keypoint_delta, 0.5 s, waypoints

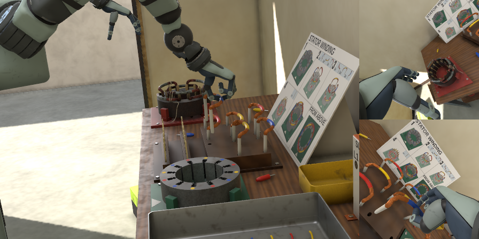R 68 401 1348, -1 100 1, 99 0 10, 0, tips 15 28 90, 16 43 91, 5 37 55, -9 35 49. L -208 277 1793, 1 100 0, -93 1 -37, 81, tips 13 10 103, 18 -89 104, 3 -89 105, -11 -90 102. Base. Camera 574, -3 31 95, 99 10 0

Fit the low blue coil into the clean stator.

R462473437507500486492500514t502515492i503487490m500500499r500501498 L500500498500499500500499500 B500500500
